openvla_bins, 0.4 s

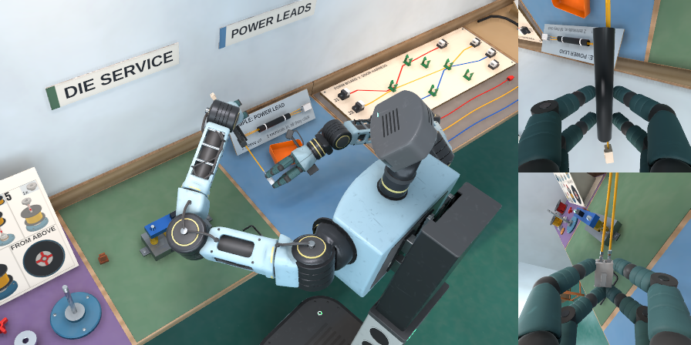R 40 19 1495, -82 58 6, 0 -10 99, 16, tips 19 -16 130, 19 16 131, -19 7 130, -19 -4 130. L -85 -156 1484, 1 -9 100, -85 52 5, 17, tips 19 16 131, 19 -17 131, -19 -16 131, -19 16 131. Base. Camera 1284, 9 -64 -76

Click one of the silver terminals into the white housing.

144 146 124 70 183 79 3 128 128 128 128 128 128 128 128 128 128 128 128 129 180 180 34 106 106 3 128 128 128 128 128 128 128 128 128 128 128 128 128 128 128
